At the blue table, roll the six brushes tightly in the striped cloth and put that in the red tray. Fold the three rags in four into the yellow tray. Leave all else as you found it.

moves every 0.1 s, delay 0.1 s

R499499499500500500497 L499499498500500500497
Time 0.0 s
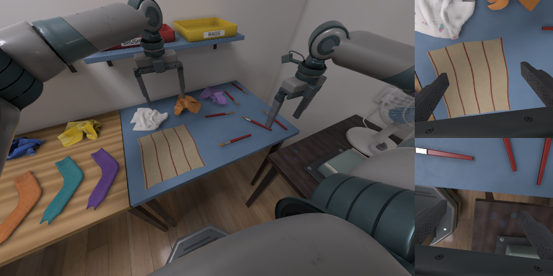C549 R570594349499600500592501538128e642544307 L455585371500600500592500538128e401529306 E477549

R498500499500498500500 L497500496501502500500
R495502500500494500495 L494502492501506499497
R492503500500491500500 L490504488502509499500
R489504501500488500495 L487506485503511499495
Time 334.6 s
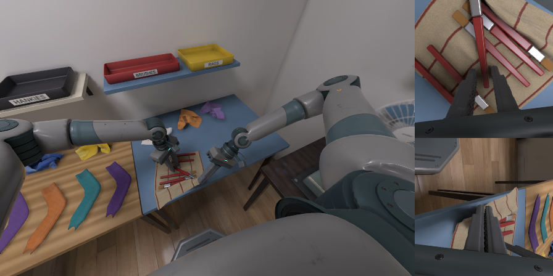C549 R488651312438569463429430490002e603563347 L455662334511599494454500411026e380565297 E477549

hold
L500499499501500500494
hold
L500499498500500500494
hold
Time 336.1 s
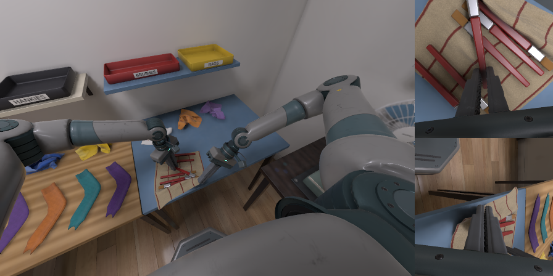C549 R488651312437569463429430490002e603563347 L455662334510599494454500411011e380565297 E477549

L500500498500500500497
L499499499500500500497
L497498500500500500497
L495496501500499500497
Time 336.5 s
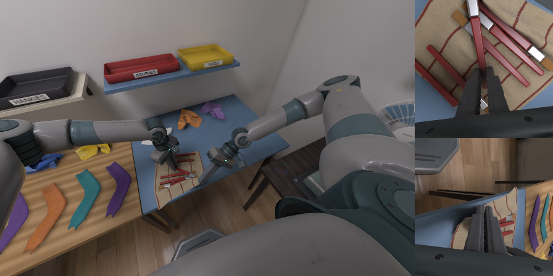C549 R488651312437569463429430490002e603563347 L455662334510599494454500411011e380565297 E477549

L493494502500499500497
L492493503500498499497
L492493502500498499497
L492494501500497500497e496494498
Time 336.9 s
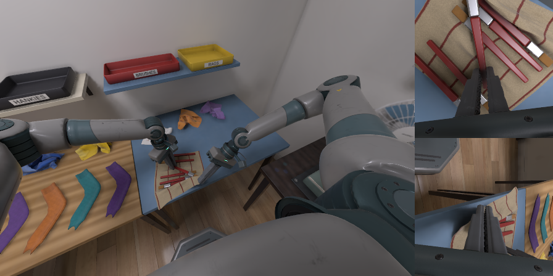C549 R488651312437569463429430490002e603563347 L453660335511599494455500411011e378564296 E477549

L493495499500496501497
L493496498501493501497
L493497496501489501497
L493498494501485502497
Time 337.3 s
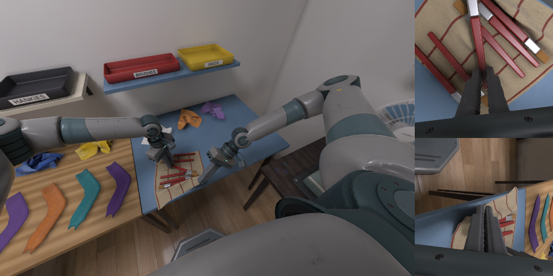C549 R488651312437569463429430490002e603563346 L451658335511599495460500408011e377562295 E477549

L493498494500482503497
L493498494500480503497
L493498494500479503497
L493498494500478503497
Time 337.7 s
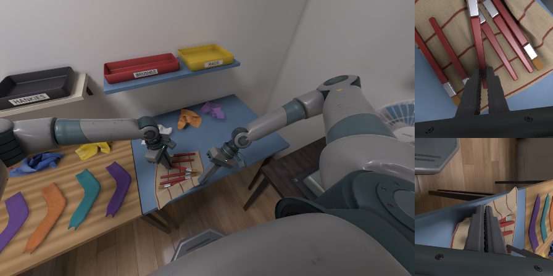C549 R488651312438569463429430490002e603563347 L448658334508600498480500402011e375561293 E477549

L494498494500479503497
L494498495500481503497e498497499
L495499495500485502497e500498500
L496499496501488502497e500499500
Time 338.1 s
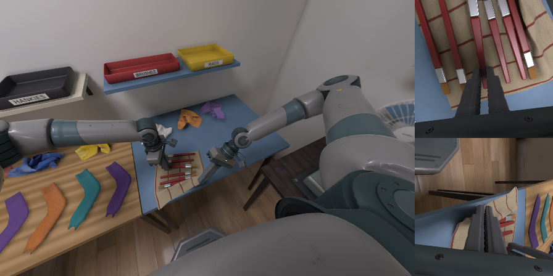C549 R488651312438569463429430490002e603563347 L446657332505600500507499400011e373560292 E477549

L498499497501493501497e500499500
L499499498500497500497
L500498499500500500497
L500499499500500500497
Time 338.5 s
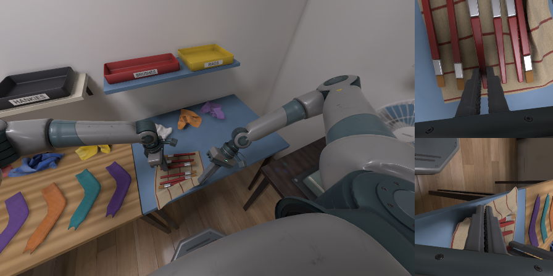C549 R488651312437569463429430490002e603563347 L445658331503600501518500402011e373560292 E477549

L500499499500500500497
L499499499500500500497
R501501496 L499500499500500500497
R504502494 L500501498500500500497
R507504492 L500503497500500501497
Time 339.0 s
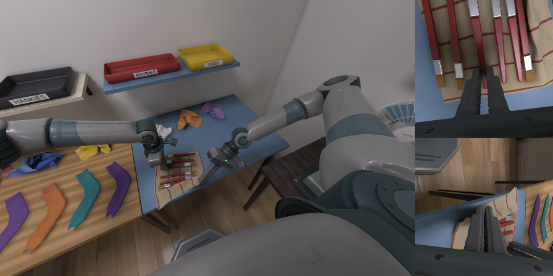C549 R488651312438569463429430490002e603563347 L445658331503600501517500402011e373560292 E477549

R508505491e508509494 L500504497500500501497
R509506490e511512492 L500504497500500501497
R510507489e512512491 L500504497500500501497
R510507489 L500504497500500501497
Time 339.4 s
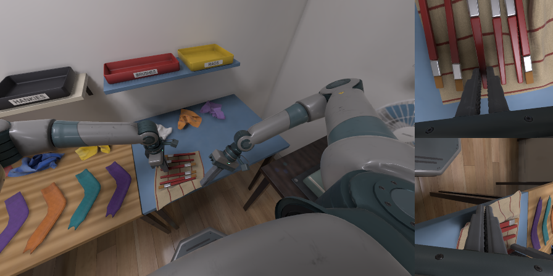C549 R491653309438569463429430490002e606566344 L445659331502600500518500402011e374560293 E477549

R511507489 L499505497500500501497
R510506490 L499505497500500501497
R509506490500500500500 L499504497500500501497
R507505492 L500503497500500501497
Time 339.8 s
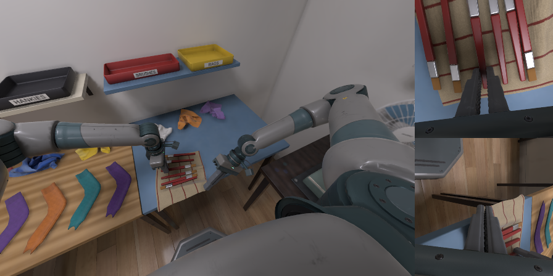C549 R495656306437569464429430490002e610568341 L445661330501600500517500402011e375562293 E477549

R505504493 L500502498500500501497
L500501498500500500497
R501500497 L500500499500500500497
L500499499500500500497
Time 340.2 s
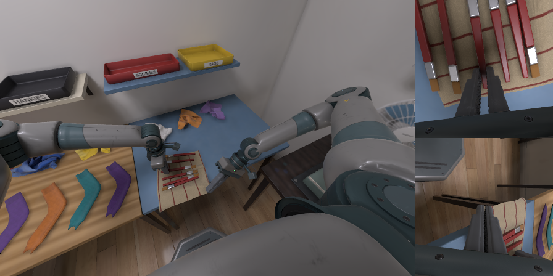C549 R497658304437569463429430490002e612569340 L445662330500600500518500402011e375562294 E477549

L500499499500500500497
L500499499500500500497
L499499499501500500497
L499499499501500500497
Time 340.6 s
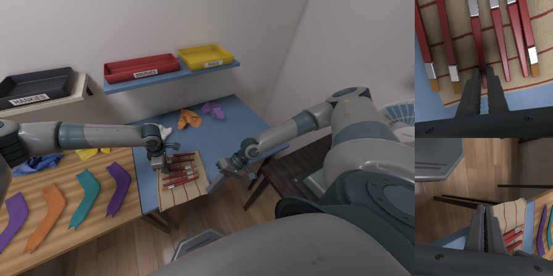C549 R497658304437569463429430490002e612569340 L445662330500600500518500402011e375562294 E477549

L499499498500500500497
R498500498 L500499499500500500497
L500499499500500500497
L500499499500500500497
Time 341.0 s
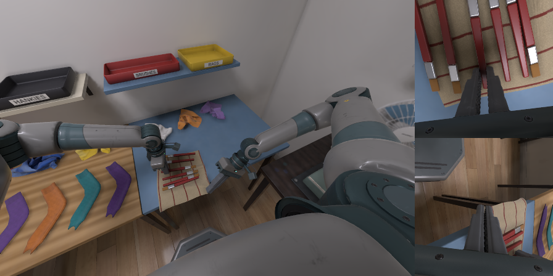C549 R497658304437569463429430491002e612569340 L445662330500600500518500402011e375562294 E477549

L500499499500500500497
L500499499500500500497
L500499499500500500497
L499499499500500500507
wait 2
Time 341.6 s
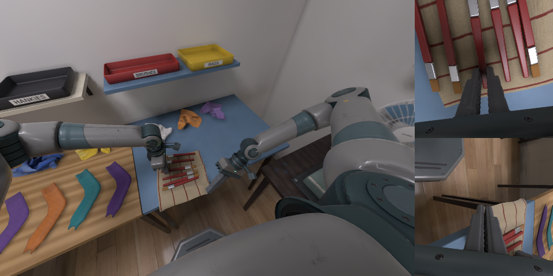C549 R497658304437569463429430491002e612570340 L445662330500600500518500402011e375562294 E477549

hold
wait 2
L500495498
L500491498
L500489499
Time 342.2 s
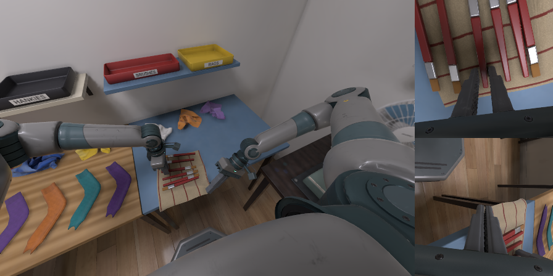C549 R497658304437569463429430491002e612570340 L445662330500600500518500402018e375562294 E477549

L499490499500500500508
L499493497
L498495495500500500511
L498497493
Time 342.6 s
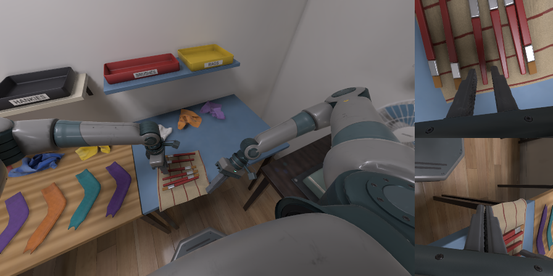C549 R497658304437569463429430491002e612570340 L445659330499600500518500402026e375560294 E477549

L497498492501500499508
L497499491
L497499492500500500500
L498500494
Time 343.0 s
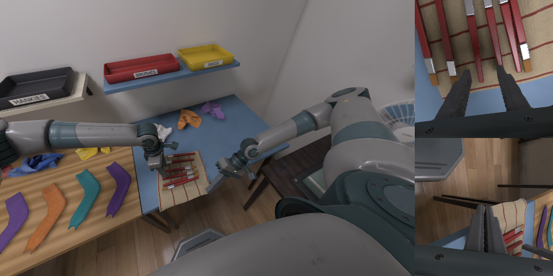C549 R497658304437569463429430491002e612570340 L444658327500600501518500402045e373560292 E477549

hold
hold
hold
R499499499500500500523 L506499500500499500503
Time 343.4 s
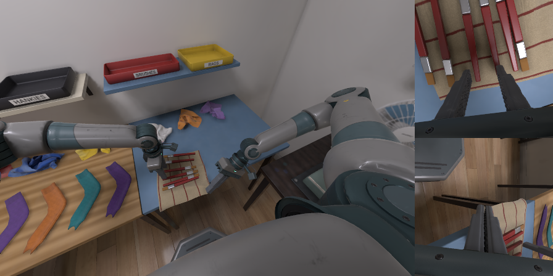C549 R497658304437569463429430491002e612570340 L444658326500600500517500402045e372560292 E477549

R501497500500500500528 L513499501500498500505
R510487505 L520499502500497500500
R519478510 L523499503500496500500
R518478511500501500500 L525499503500496500500
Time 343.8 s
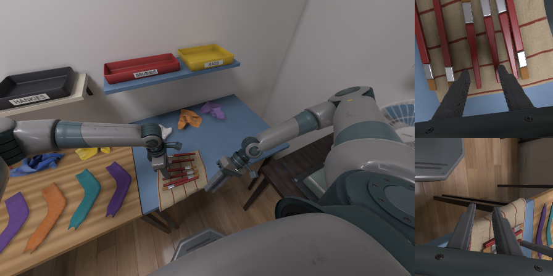C549 R499655305437569463429430491030e613569339 L449658327500600500520500402050e376560294 E477549

R511484509500501500503 L524499502501496500504e520503513
R504490508499502499500 L521499502501496499500e517500511
R500492509499504499500 L516499502e513501508
R500493510498506498500 L509499501500498500500
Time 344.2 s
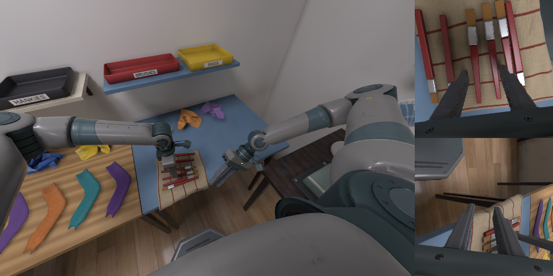C549 R503650309437569464428431493033e620564334 L457658328500600500525500403054e382561299 E477549

R500493510498507498500
R500494511497508497500 L501499498500500500500
R499494511497510497503
R498495512496511496500
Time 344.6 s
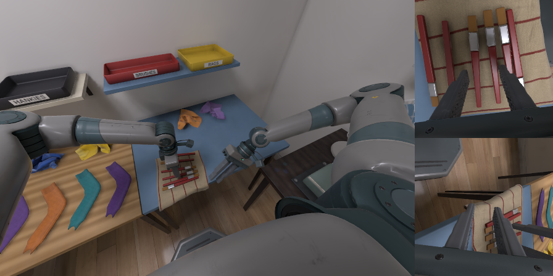C549 R503648314436570468426432501033e622562333 L459658329500600500526500403054e384561300 E477549

R498495513496512496504e499494501
R498495514496513496500e500493501
R498495514496514496500e500493501
R498495514496515496500
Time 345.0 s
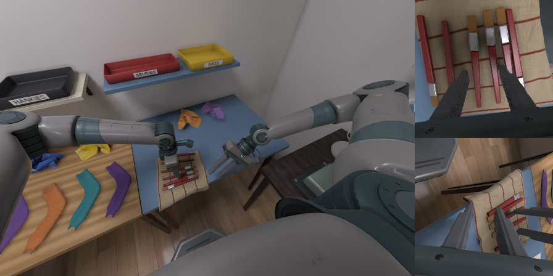C549 R503646319435571474425437517037e622560333 L459658328500600500526500403054e384561300 E477549

R497496515495516495500
R497495516495517495500
R497496516494518495503
R497497516494518494500
